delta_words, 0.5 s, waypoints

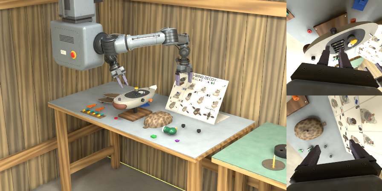R 258 887 2744, 0 100 -1, 81 1 58, 94. L -140 928 2817, 43 88 -21, 87 -34 34, 31. Base. Camera 1941, 0 34 94, 100 1 0

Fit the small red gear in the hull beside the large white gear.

R near 1 L left 48 down 16 near 10 tipaway 13 cw 34 tipright 12 B500500500
